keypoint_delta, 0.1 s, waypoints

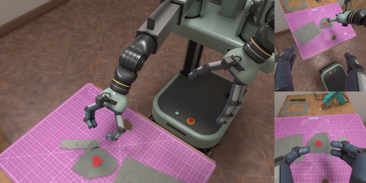R -114 657 392, -41 73 -54, -80 0 60, 47, tips 0 -33 129, 12 32 130, -12 32 131. L 187 497 410, -51 85 -11, -41 -13 90, 126, tips 0 75 145, 12 -74 147, -12 -74 147. Camera 777, 0 76 65, 100 0 0

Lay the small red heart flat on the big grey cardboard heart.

R512479522499493492492493497t500500500i500500500m500501500 L500500500
